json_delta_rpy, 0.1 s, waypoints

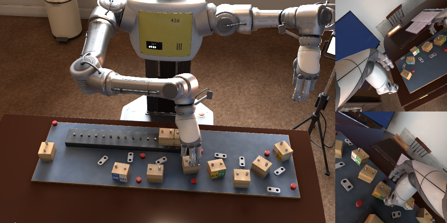R 656 130 95, 0 0 -100, 98 21 0, 60, tips 12 13 134, 26 89 135, 7 89 135, -11 43 71. L 493 460 256, 0 0 -100, -100 0 0, 52, tips 13 -16 134, 26 -85 135, 7 -85 135, -11 -43 72. Base. Camera 1442 102 1116, -69 -5 -72, -7 100 1

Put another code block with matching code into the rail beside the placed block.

{"right": {"position": {"x": -0.1, "y": 1.0, "z": -33.3}, "rotation": {"roll": 0.3, "pitch": -0.1, "yaw": -0.2}, "grip": 0.57, "thumb": {"thumb_x": 0.3, "thumb_y": -0.3, "thumb_z": -0.1}, "index": {"index_x": 0.0, "index_y": 0.6, "index_z": 0.0}, "middle": {"middle_x": 0.2, "middle_y": 0.3, "middle_z": 0.0}, "ring": {"ring_x": 0.0, "ring_y": 0.3, "ring_z": -0.7}}, "left": {"position": {"x": 0.7, "y": -0.4, "z": -0.4}, "grip": 0.51, "thumb": {"thumb_x": 0.1, "thumb_y": 0.1, "thumb_z": 0.0}, "index": {"index_x": 0.0, "index_y": -0.2, "index_z": 0.0}, "middle": {"middle_x": 0.8, "middle_y": -0.5, "middle_z": 0.0}, "ring": {"ring_x": 0.0, "ring_y": 0.0, "ring_z": 0.1}}, "base": {"forward": 0.2, "left": -0.1, "turn_left": 0.0}}
